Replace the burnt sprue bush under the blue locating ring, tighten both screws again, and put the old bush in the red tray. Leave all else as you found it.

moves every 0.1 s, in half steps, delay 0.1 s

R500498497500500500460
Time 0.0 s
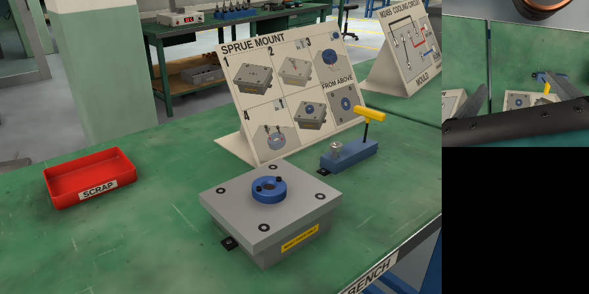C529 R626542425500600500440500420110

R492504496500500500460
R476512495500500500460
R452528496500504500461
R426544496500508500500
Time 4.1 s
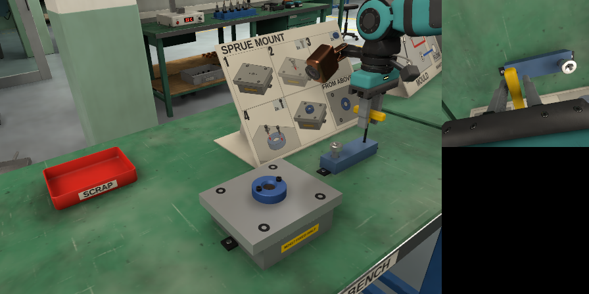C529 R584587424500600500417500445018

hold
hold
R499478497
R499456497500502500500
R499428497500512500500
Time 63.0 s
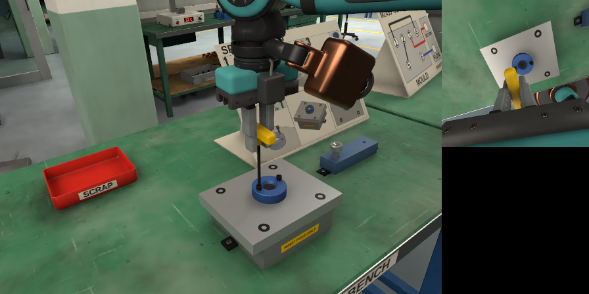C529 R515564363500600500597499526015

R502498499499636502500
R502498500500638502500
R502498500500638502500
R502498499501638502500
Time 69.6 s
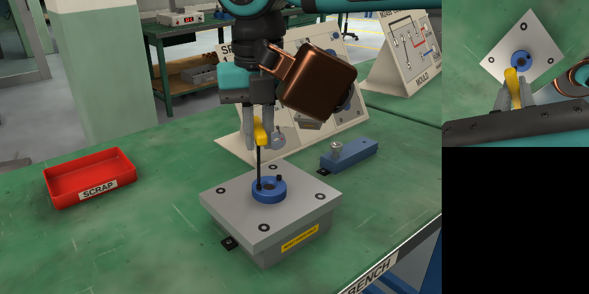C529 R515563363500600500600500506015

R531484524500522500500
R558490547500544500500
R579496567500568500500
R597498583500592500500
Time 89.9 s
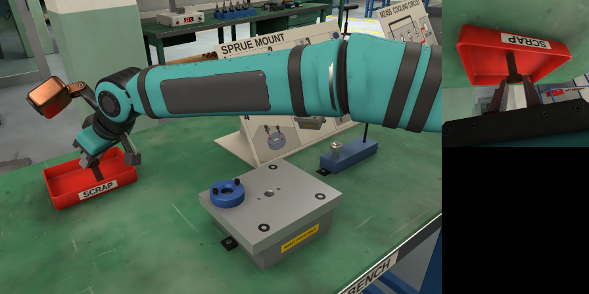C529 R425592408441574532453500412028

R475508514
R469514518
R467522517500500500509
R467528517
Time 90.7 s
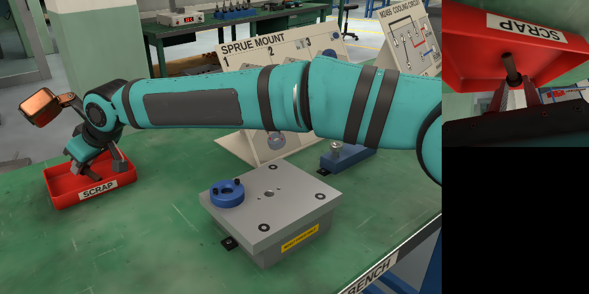C529 R415599412441574531453500412027

R497508503
R499504502500500500519
hold
hold
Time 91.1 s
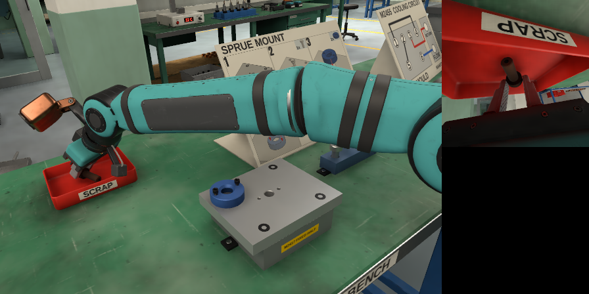C529 R415601413441574531453500412034

hold
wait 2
R508476497
R516452491
R529418486
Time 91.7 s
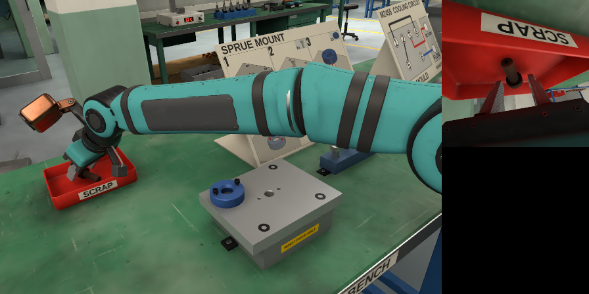C529 R415600413441574531453500412047

R545398479
R569396472
R592410464502500501500
R615438456501500503500
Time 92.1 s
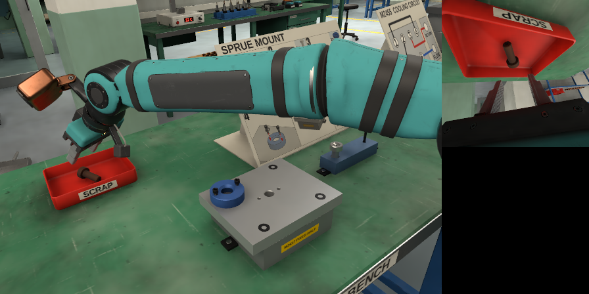C529 R423585409441574531453500412047

R625464451501502503500
R632480450501502503500
R635488449501502503500
R635488449503502503500
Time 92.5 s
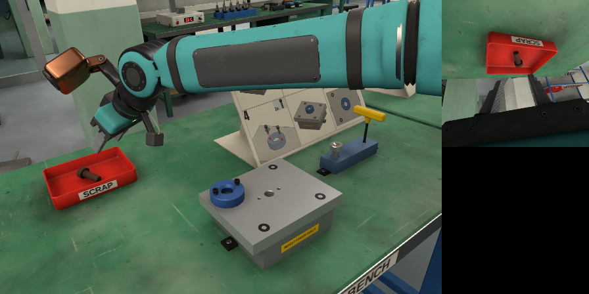C529 R441579402440573533452500412047

R635488449503504503500
R634488451503504503500
R634488451500504504500
R636488451502502505500
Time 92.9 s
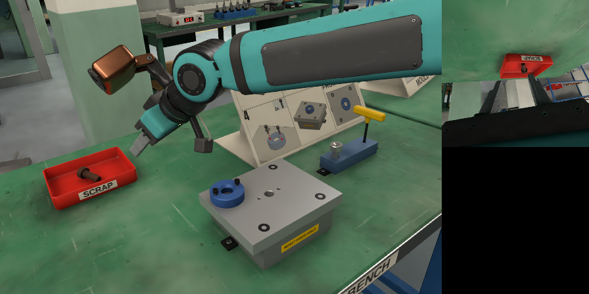C529 R466577393438570535451500413047

R634486451502504505500
R635488449503504503500
R635488451503504503500
R636488458503506503500
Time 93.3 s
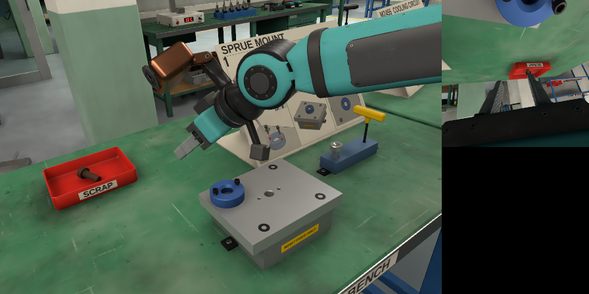C529 R489575384436567538449500414047

R638490467502508505500
R641490485502510505500
R643492502503512503500
R642494520503516503500
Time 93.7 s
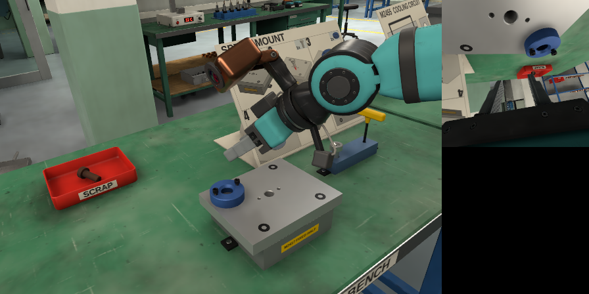C529 R509573380436565541446500416047

R640496536503520503500
R636496553503524503500
R633496563503526503500
R632498570504528501500
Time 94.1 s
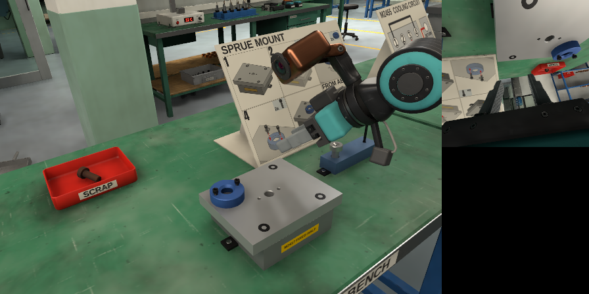C529 R536573386439562550436499423047

R631502571504528501500
R623506568504526501500
R611510561504524501500
R588510548502520500500
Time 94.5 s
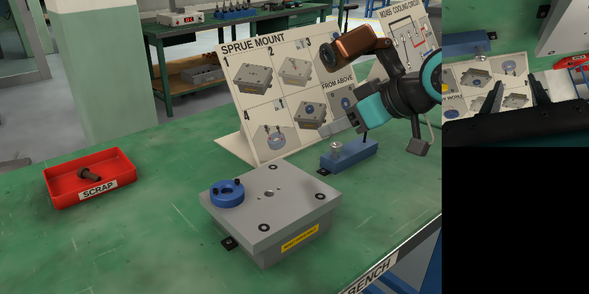C529 R554573396446561558427499432047

R565510535502516500500
R537504521
hold
hold
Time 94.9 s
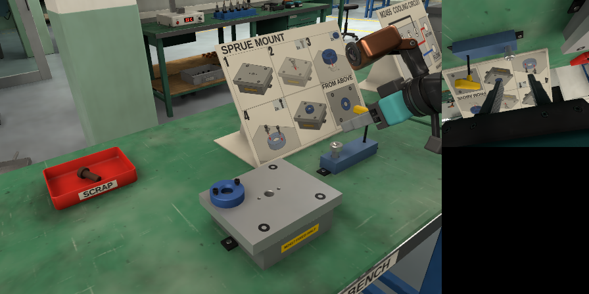C529 R567575403451560564420500439047

hold
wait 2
R502498498
hold
R502498496
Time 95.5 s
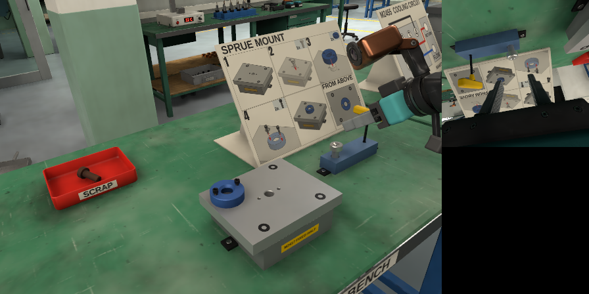C529 R567575403452560564420500440047

hold
hold
R500498498
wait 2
R494518510
R485540520
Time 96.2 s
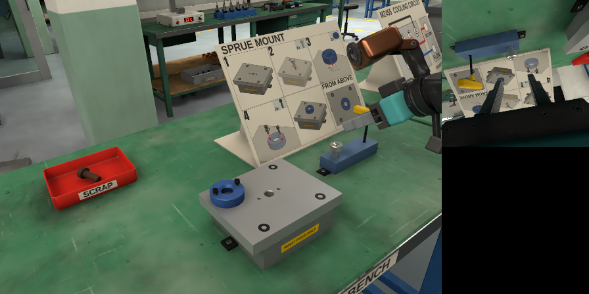C529 R567575403452560564420500440047

R477564531
R473574537
R475566533
R481550525
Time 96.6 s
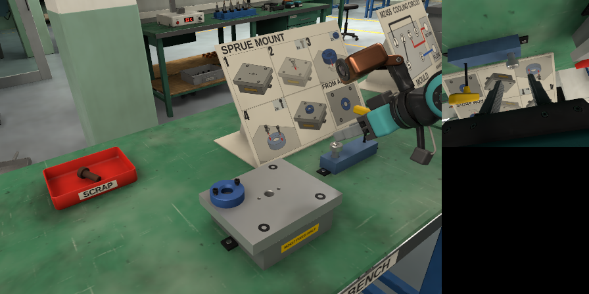C529 R563586408452560564420500440047

R490528514
hold
hold
R500500498
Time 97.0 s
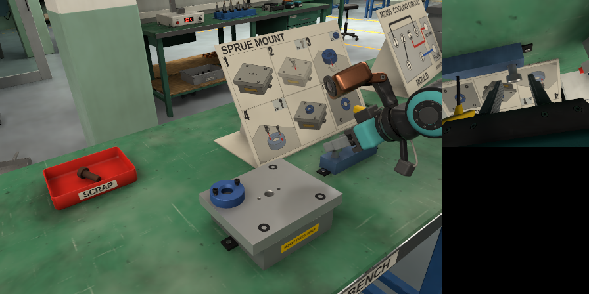C529 R561591411452560564420500440047

R500500498500500500460
R500498498500500500460
R502498500500500500460
R502498500500500500472
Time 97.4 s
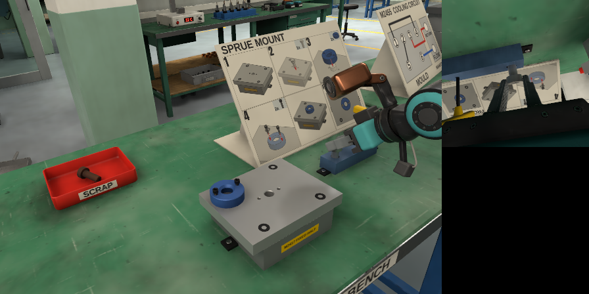C529 R561592411452560564420500440027

hold
hold
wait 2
R502478498
R502458498
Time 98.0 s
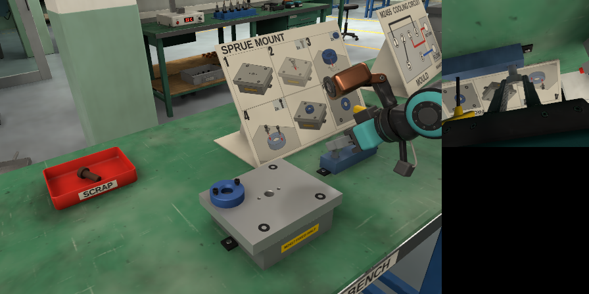C529 R561592411452560564420500440027

R502426498
R498408496
R485402482500496500500
R467410465500490500500
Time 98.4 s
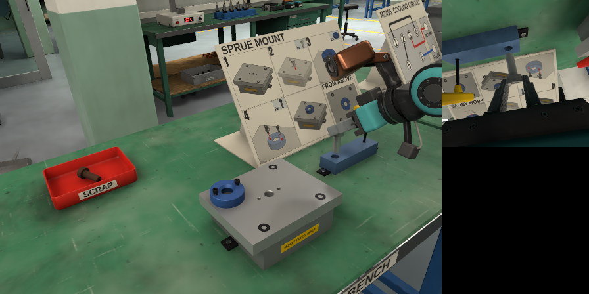C529 R560578410452560564420500440027

R442436440502484500500
R422464418502478502500
R410486405500476502500
R406496400500474502500
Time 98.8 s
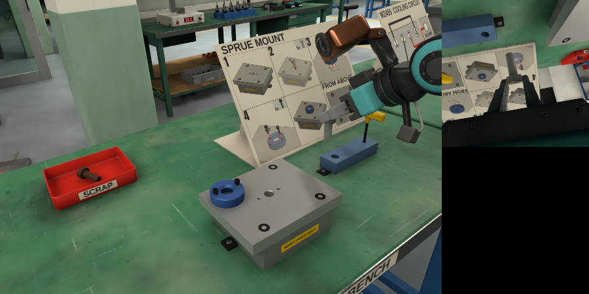C529 R549570399445559559427500432027

R403498400500474500500
R402498398500474500500
R403498398498474502500
R405500400498474501500
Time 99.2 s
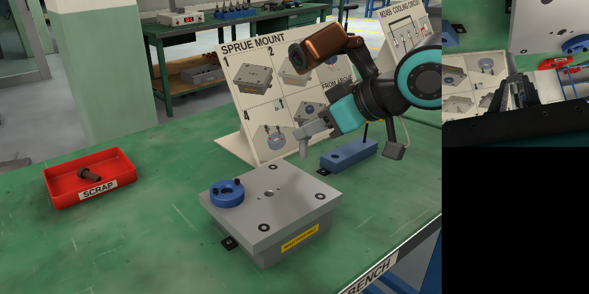C529 R535570384439560552436501423027

R414502409499476502500
R427506421499478502500
R450516444
R472524467
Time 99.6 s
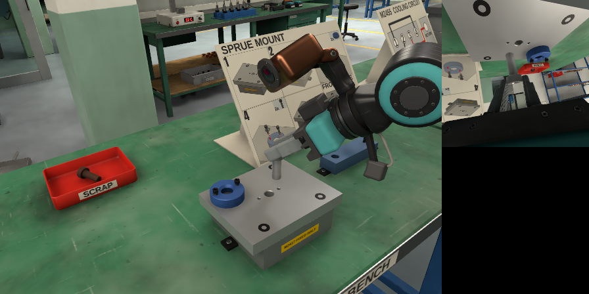C529 R519571369432560542448500415027

R490520487500496500500
hold
R501502498
hold
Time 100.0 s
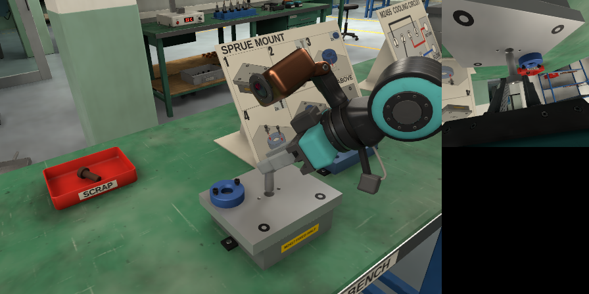C529 R518574367431560541449500414027

hold
hold
R503500499
R503504499
R503508499
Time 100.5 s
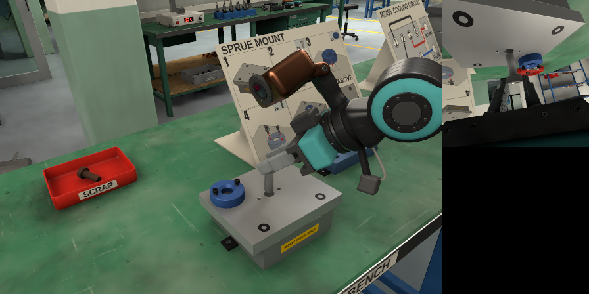C529 R518575367431560541449500414027

R503510499
R503512499
R501512498
R501512498
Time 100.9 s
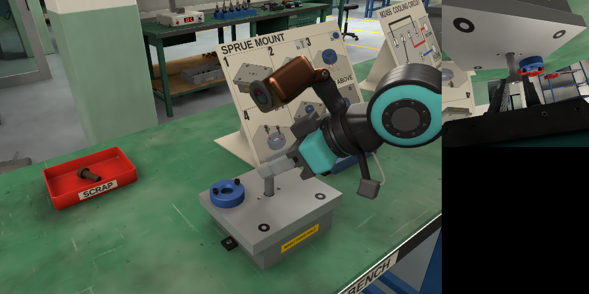C529 R518576367431559541449500414027

R502514501
R503510499
R503512499
R503512499
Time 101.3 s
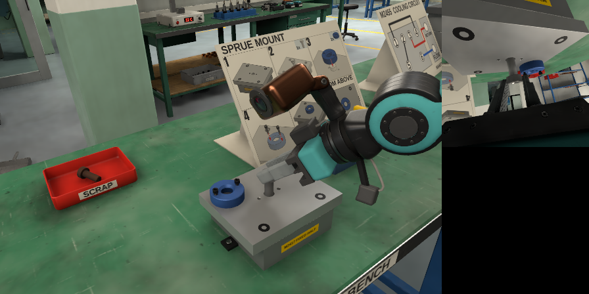C529 R518579367431560541449500414027

R503512499
R502512501
R502512501
R502512501
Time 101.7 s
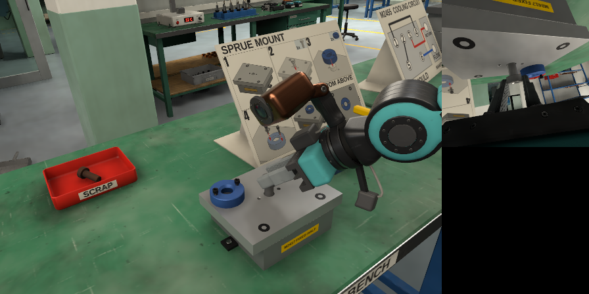C529 R518582367431560541449500414027

R503510499
R503512499
R503512499
R503514499
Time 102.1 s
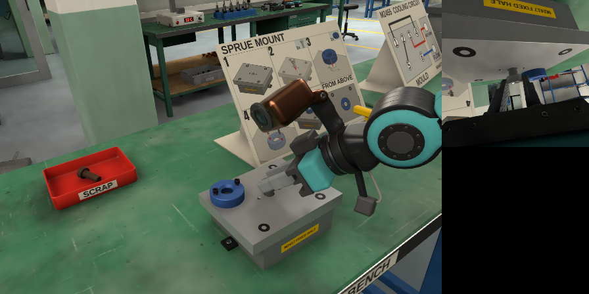C529 R518584367431560541449500414027

R503512499
R502510501
R502506501
hold
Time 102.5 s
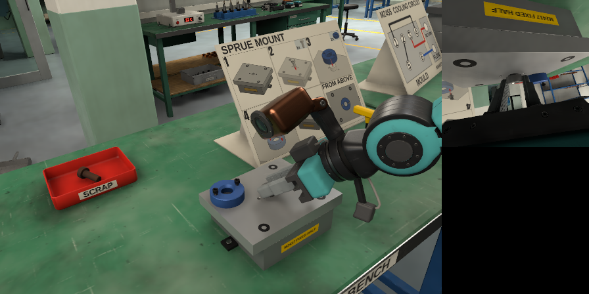C529 R518587367431560541449500414027

hold
R503498499500500500519
hold
hold
